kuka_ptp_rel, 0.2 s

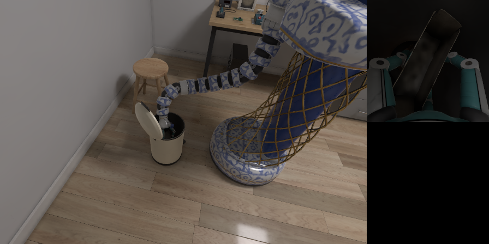R joints -51 9 22 13 70 -30 1, 626 169 218, -24 48 -85, 91 42 -2, 62, tips 0 -47 147, 31 18 146, -30 17 145. Torso joints 148. Camera 427 887 1249, 8 -66 -75, -98 -20 8

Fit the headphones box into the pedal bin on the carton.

PTP_REL {A1 -0.07, A2 0.06, A3 -0.04, A4 -0.10, A5 -0.14, A6 0.02, A7 -0.20}
GRIP(48.3)
SET_thumb({thumb_x 0.0, thumb_y -18.7, thumb_z 3.9})
SET_index({index_x 3.5, index_y 12.9, index_z 2.9})
SET_middle({middle_x 0.4, middle_y 10.0, middle_z 2.0})
